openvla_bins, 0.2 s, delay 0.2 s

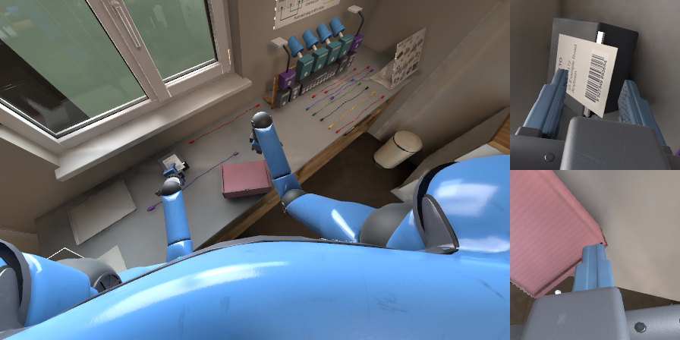R 22 -94 845, -2 39 92, 35 -86 37, 0. L -409 1 887, -31 -36 88, 41 78 47, 53. Base. Camera 875, 0 -48 -88

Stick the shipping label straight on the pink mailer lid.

128 128 128 128 128 128 0 128 128 128 128 128 128 144 128 128 128
